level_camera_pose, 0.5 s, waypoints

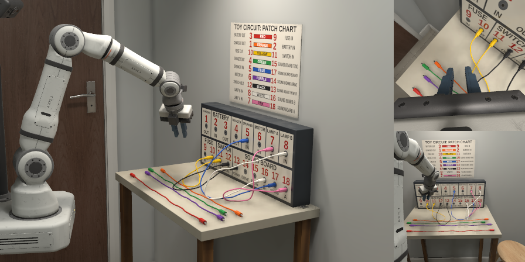R -56 424 2005, 15 86 48, 95 0 -30, 22. Base. Camera 592, 0 20 98, 100 -1 0
R486606751515586548595500470022 B500500500

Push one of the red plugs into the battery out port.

R448622751486586548597501526022
